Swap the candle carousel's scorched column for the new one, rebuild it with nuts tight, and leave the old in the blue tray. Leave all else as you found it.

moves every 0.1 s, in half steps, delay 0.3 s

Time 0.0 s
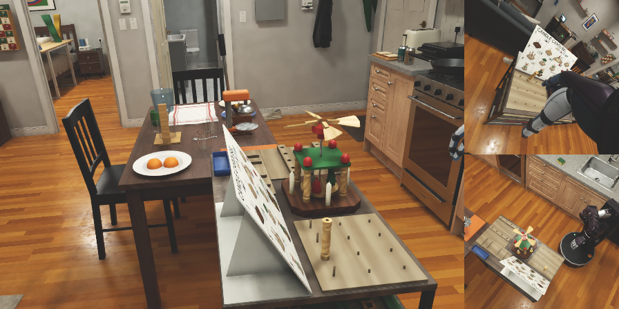C524 R613576407500600499406501533081t513490603i518589604m503589605r489590602l476588586e691557430

hold
R500498500
R500492500e500492500
R501482497e500482500
R501474497e500472500
R501466497e500464500
R500458500e500458500
R499452498e499456498
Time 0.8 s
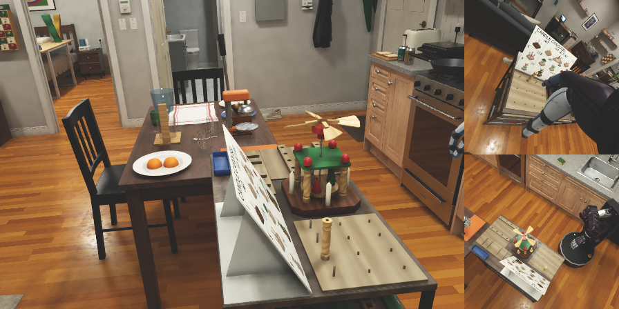C524 R613574407501600499406501533081t513490603i518589604m503589605r489590602l476588586e691555430

R499444498e499456492
R499444498e500456489
R501450497e500456496
R502456499e500454500
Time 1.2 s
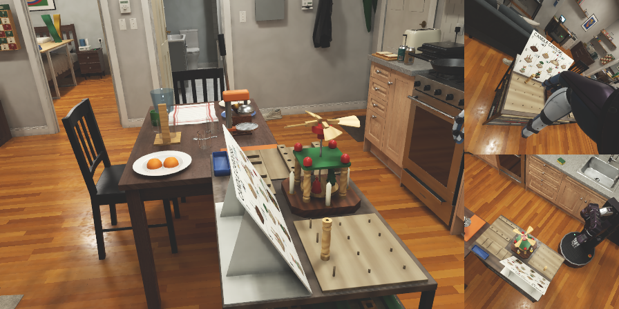C524 R613567407500600499406501533081t513490603i518589604m503589605r489590602l476588586e690548430

R500456500e501454502
R500454500e500454500
R499454498e501456497
R501456497e501456502
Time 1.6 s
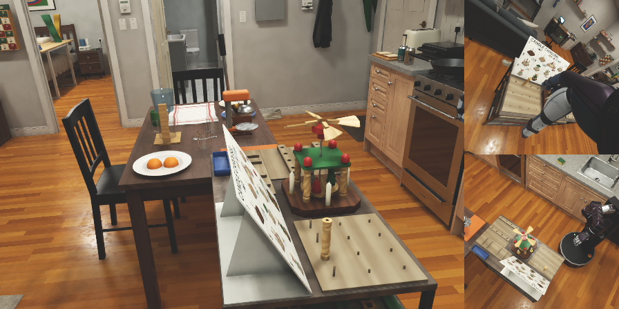C524 R613556407500600499406501533081t513490603i518589604m503589605r489590602l476588586e690538428

R501456497e502456499
R500456500e500456500
R500454500e501456497
R502456499e500456500
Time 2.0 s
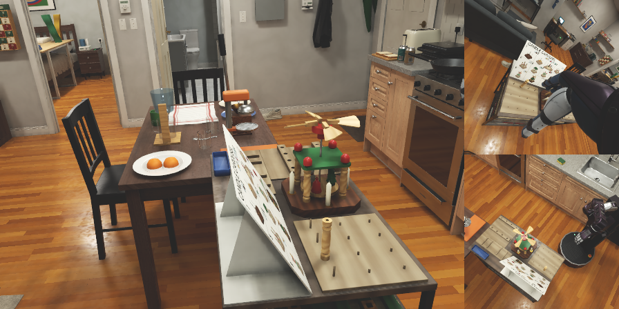C524 R613547407500600499406501533081t513490603i518589604m503589605r489590602l476588586e690529428

R501458497e501456502
R499460498e498456505
R499456498e498456501
R500454500e500456496
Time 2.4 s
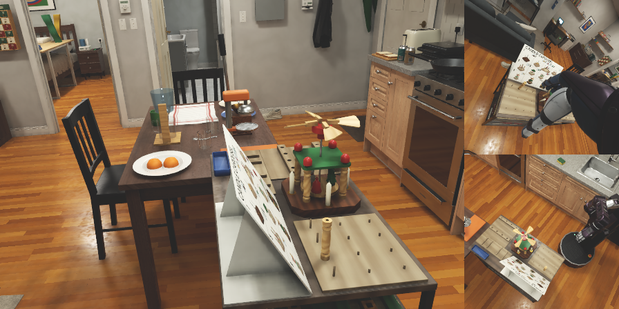C524 R613537407501600499406501533081t513490603i518589604m503589605r489590602l476588586e690520428

R502454499e502456499
R501456497e500456500
R501456497e500456500
R499456498e500456500
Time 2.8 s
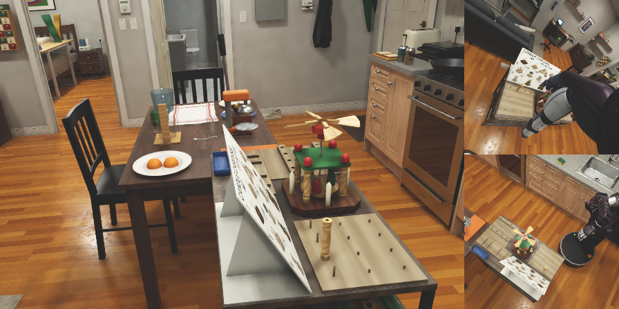C524 R613528407501600499406501533081t513490603i518589604m503589605r489590602l476588586e690511428

R500458500e500456504
R500456500e501456502
R502456499e501456502
R501454497e500456500
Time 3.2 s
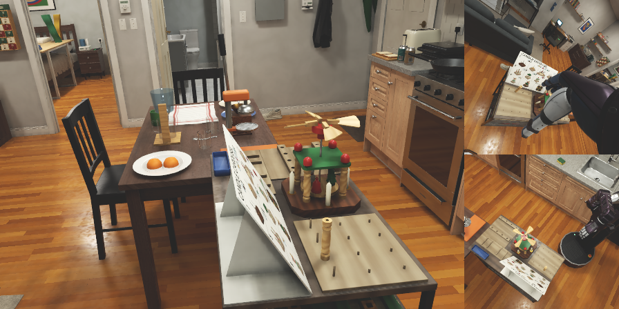C524 R613519407500600499406501533081t513490603i518589604m503589605r489590602l476588586e690502428

R501456497e500456500
R499456498e500456500
R500460500e499454509
R500468500e502452510
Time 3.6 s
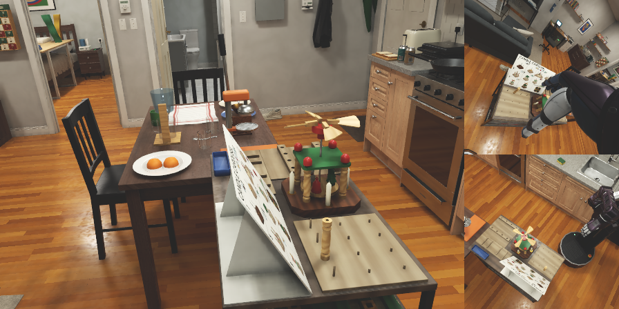C524 R613511407500600499406501533081t513490603i518589604m503589605r489590602l476588586e690493428

R500476500e503464507
R501484497e503480501
hold
hold
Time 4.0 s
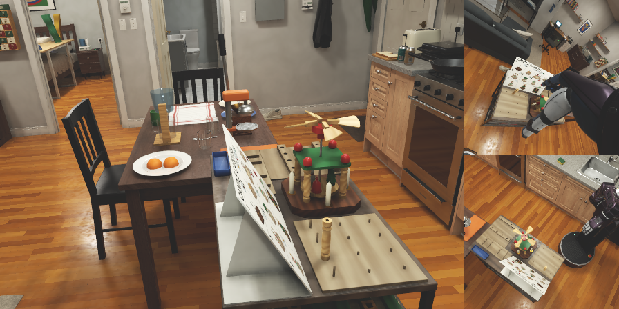C524 R613503407501600499406501533081t513490603i518589604m503589605r489590602l476588586e690484430

hold
hold
hold
Rr500498500
Ri501500500m501500500r500479500l501492504
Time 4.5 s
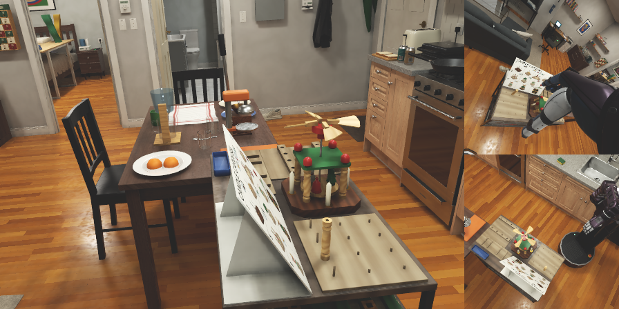C524 R613500407500600499406501533081t513490603i518589604m503589605r489590602l476588586e691481430

Ri502500500r501453487l503466504
Rm502500500r502449465l506447486
Rr502466454l505455465
Rr501489468l503477463
Rr501499485l500497477
Rr500500496l500500493
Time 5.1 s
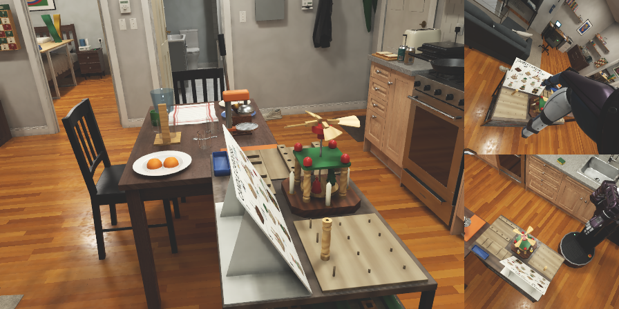C524 R613500407500600499406501533081t513490603i519589604m504589605r490545590l479555590e691481430

hold
R500502494496500500500r500500499l501500498
R497504486484502502500
R494508474468504502500
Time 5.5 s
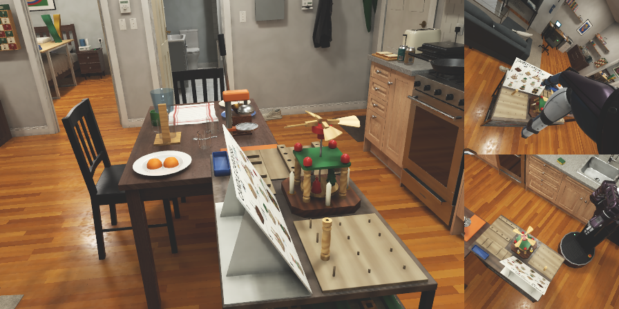C524 R613500407500600499406501533081t513489603i520589604m505589605r492534557l482532553e691481430

R491508463451506501500
R490506448433510499500l500500499e499498535
R492498438414516496500e502498542
R497484434399524489500e502498553
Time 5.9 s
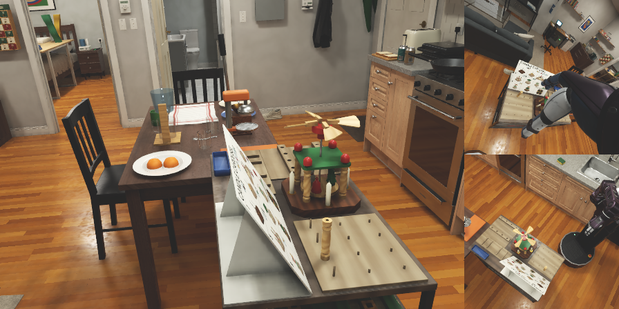C524 R612501405500600492406502534081t513489603i520589604m505589605r492534556l482532551e690481432

R500464435381532479500e500502565
R500444446369540465500
R497426467359546450500
R492416497351550435500
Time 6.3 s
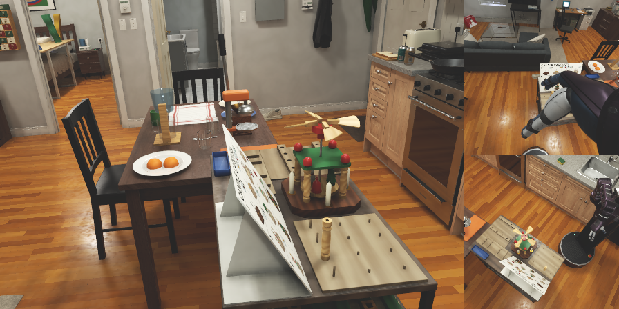C524 R611500391498578437411527536081t513489603i520589604m505589605r492534556l482532550e690481440

R484414530345554421500
R476428564343554406500
R469456595342550394500
R469490614344546386500
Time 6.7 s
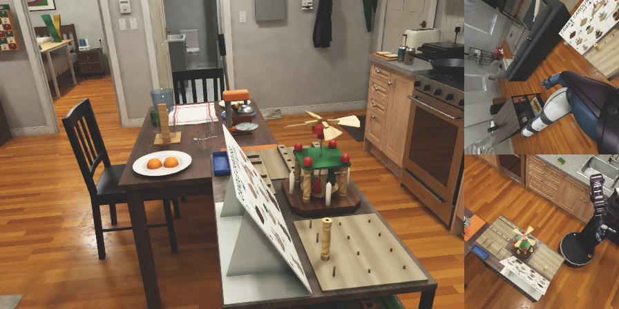C524 R610486382487509401433572515081t513489603i520589604m505589605r492534556l482532550e690483455

R472530623348544381500
R485566616357542381500
R501598608361544382500
R517630599371546384500
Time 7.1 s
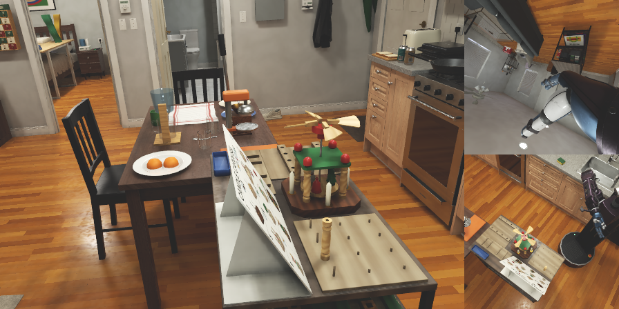C524 R601472403427446459488569429081t513489603i520589604m505589605r492534556l482532550e692488472

R527662597383550383500
R537688595401554385500
R548706591421556390500
R559710582440552395500
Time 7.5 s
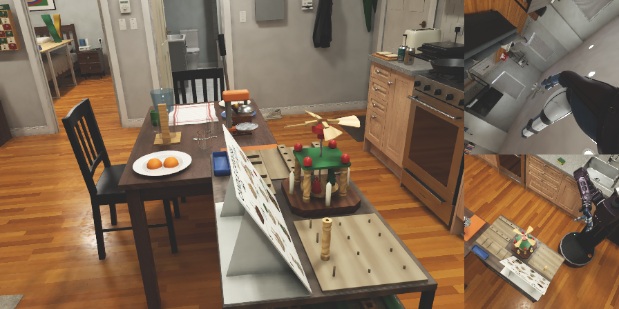C524 R600493428402513514484486402081t513489603i520589604m505589605r492534556l482532550e695498488

R567698570455546404500
R570666551467536418500
R566630536477528434500
R550586521486518454500
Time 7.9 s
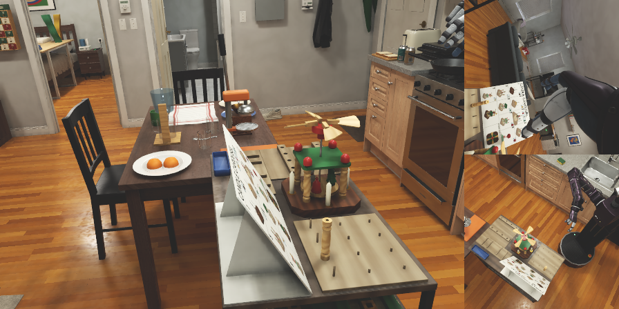C524 R611536447449585513430468436081t513489603i520589604m505589605r492534556l482532550e699510500

R529544508494510474500
R512516502
hold
hold
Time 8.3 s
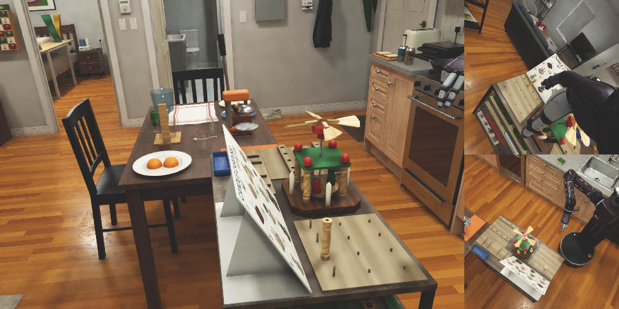C524 R625564455496600501410496456081t513489603i520589604m505589605r492534556l482532550e701519506

hold
hold
R500498494
hold
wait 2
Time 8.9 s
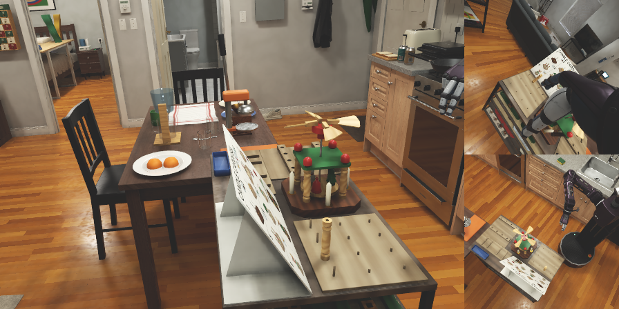C524 R627567455500600500409500457081t513489603i520589604m505589605r492534556l482532550e701520506

hold
B502498502
B505492505
B511484511
B516476516
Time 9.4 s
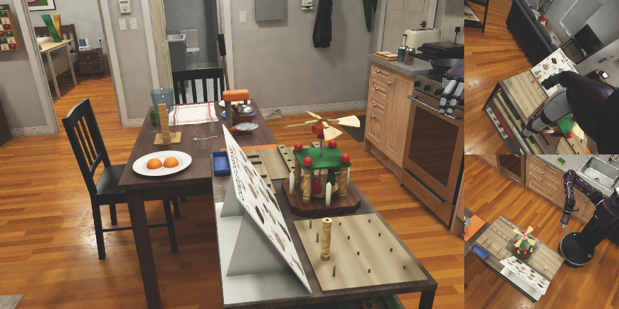C524 R627566455500600500410500457081t513489603i520589604m505589605r492534556l482532550e700519506

B522469521
B526462525
R496500502 B530456529
B534451533
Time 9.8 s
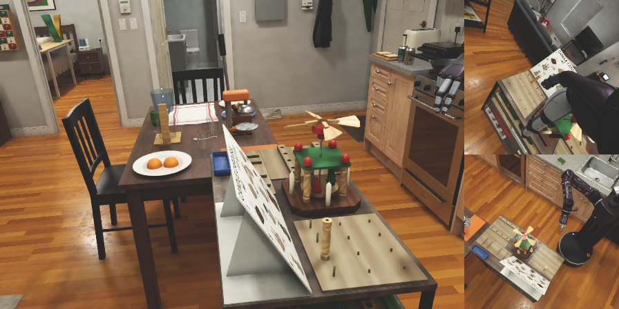C524 R624566458500600501411500455081t513489603i520589604m505589605r492534556l482532550e696519512

B538447536
B540445538
B541443539
B542441540
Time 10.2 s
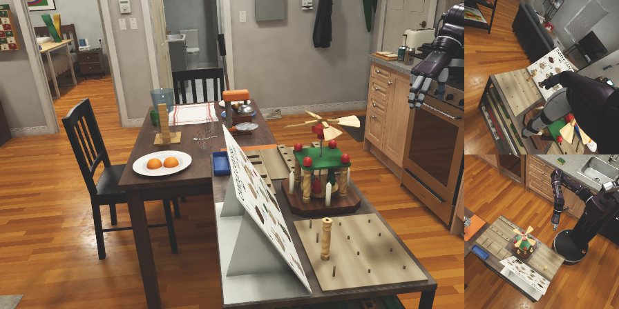C524 R615566469500600500414500449081t513489603i520589604m505589605r492534556l482532550e680519530

B542441541
B541442540
B539444538
B538446536
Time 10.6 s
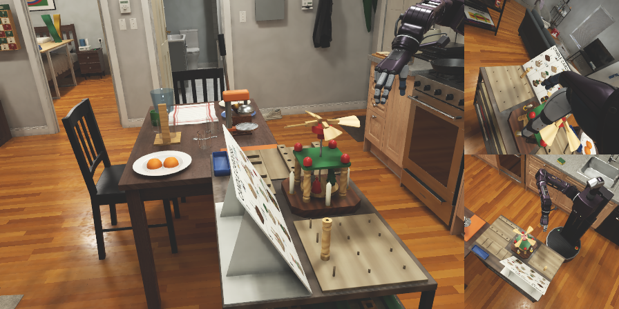C524 R596566486500600500421500438081t513489603i520589604m505589605r492534556l482532550e657519552

B535451534
B532456531
B527461526
R506498493500500500500 B523467522
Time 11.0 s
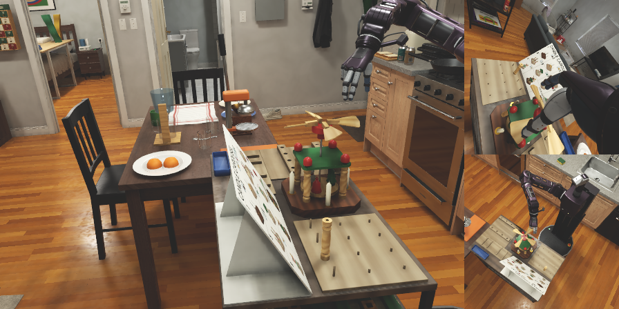C524 R581566497500600500428500431081t513489603i520589604m505589605r492534556l482532550e631519570

B517475517
B512482512
B507489507
hold
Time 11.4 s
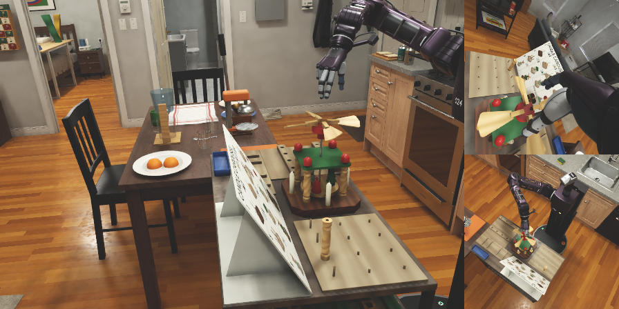C524 R565566506500600500434500425081t513489603i520589604m505589605r492534556l482532550e612519582

hold
hold
hold
hold
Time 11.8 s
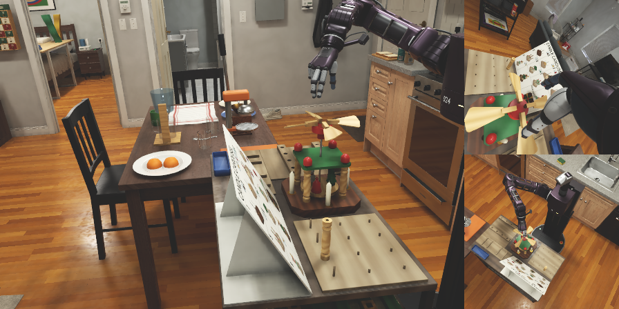C524 R561566508500600500436500423081t513489603i520589604m505589605r492534556l482532550e606519585

hold
hold
hold
R500514496t500504501i500495501m500495500
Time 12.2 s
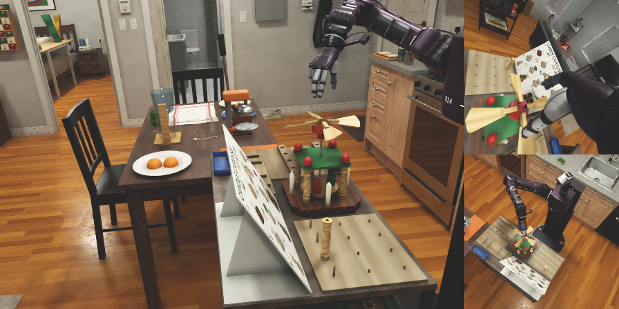C524 R561566508500600500436500423081t513489603i520589604m505589605r492534556l482532550e606519585

R498532494i500494501
R494550491t500504501m500495500
R492558490t500507501i500497500m500498500
R494554490t500517502i500493501m500494500r500500498l500501498
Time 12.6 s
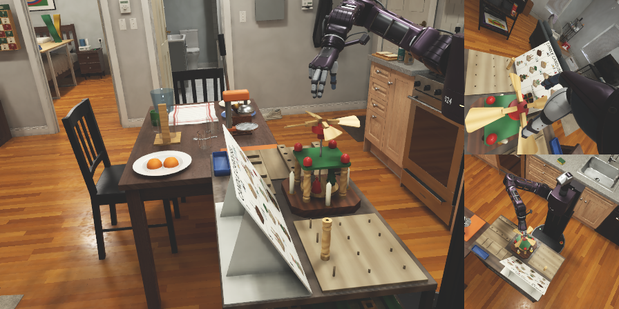C524 R561567508500600500436500423081t513490603i520588605m505589605r492534556l482532550e606520585

R497538493t500501500i500501500m500499500r500500499l500501500
R500518496i500502500r500500501
Rr500500501l500500501
R501500497500502500500
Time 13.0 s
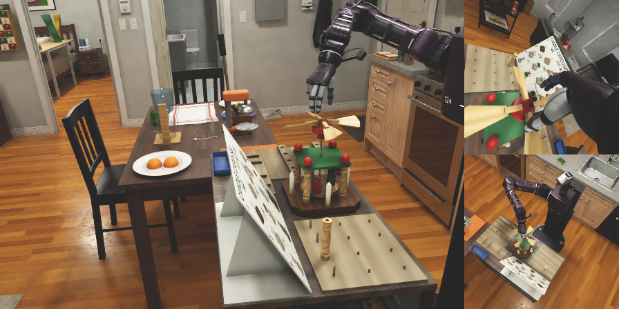C524 R560578506500600500436500423070t513499605i520581605m505583605r492534555l482533550e603524584

R501498497
hold
hold
R501514497e500500500
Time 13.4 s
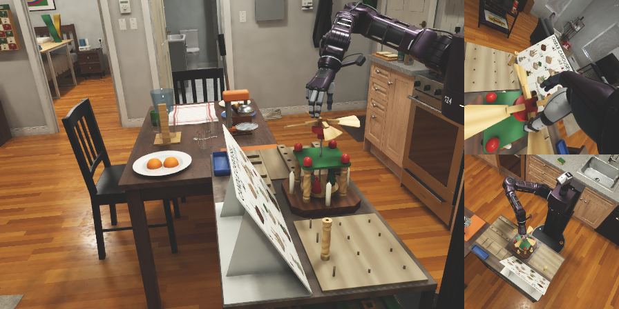C524 R559580506500600500436500423074t513496605i520583606m505583605r492534556l482533550e602525584

R503530497e496506500
R503542497e493512499
R501544497
R501540497
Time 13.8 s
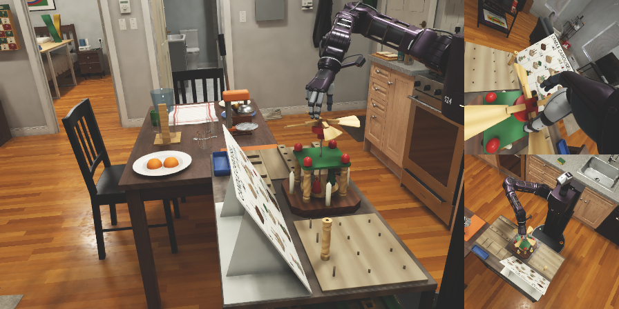C524 R559581506500600500435500424075t513496605i520583606m505583605r492534556l482533550e602525584

R504532498
R504520498
hold
hold
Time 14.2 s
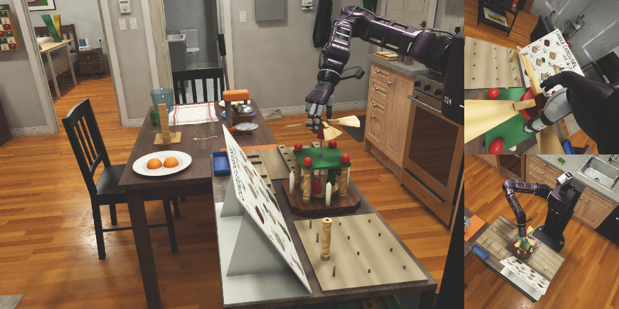C524 R559591506500600500435500424075t513496605i520583606m505583605r492534556l482533550e600528583

hold
Rt500505500i500496500m500495500
hold
Ri500496500m500495500
Rt500504500i500496500m500495500
Rt500504500i500496500m500495500
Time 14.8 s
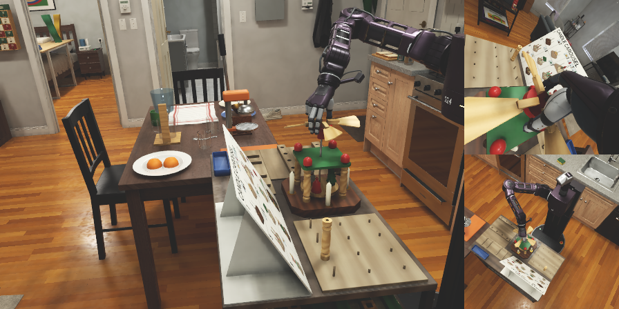C524 R559592506500600500435500424073t513497605i520582606m505582605r492534556l482533550e599529583

Rt500504500i500496500m500495500
Rt500504500i500496500m500495500
Rt500504500i500496500m500495500
Rt500504500i500496500m500500499
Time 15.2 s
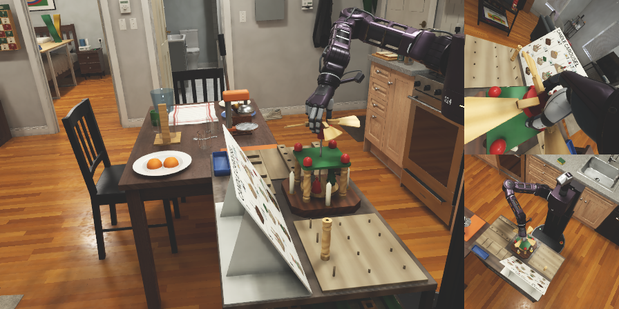C524 R559592506500600500435500424059t513503605i520576606m505575605r492534556l482533550e599529583

Rt500503500i500499500m500498500
Rt500512500i500496500m500494499r500500498l500500499
Rt501520498i500491500m500489499l501500498
Rt501523497i499489499m500488498r500500497
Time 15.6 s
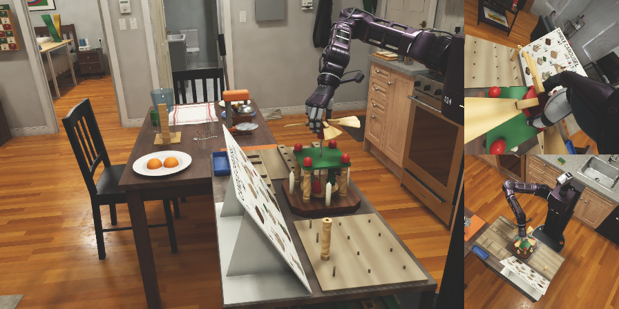C524 R559592506500600500435500424055t513505605i520573606m505573605r492534556l482533550e599529583

Rt501523497i499488499m500487498l501500498
R501488497i499488499r500500498l500500498
R501470497r500500498l500500498
R502452499r500500498l500500498
R503442503
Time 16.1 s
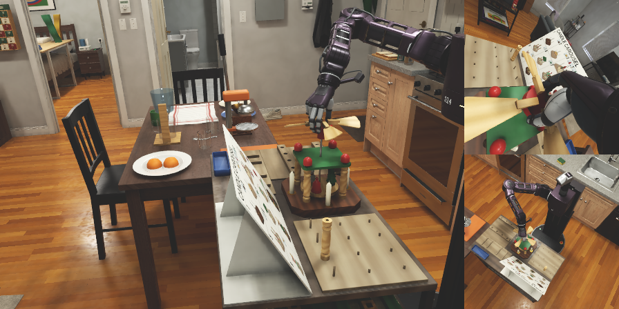C524 R559592506500600500435500424052t513508605i520572605m505572605r492534553l483533548e599529583

R503450523500502500500t502523496r500500498l500500498
R499470556
R499490589e557522561
R499500608r500501498l500501499e566532566
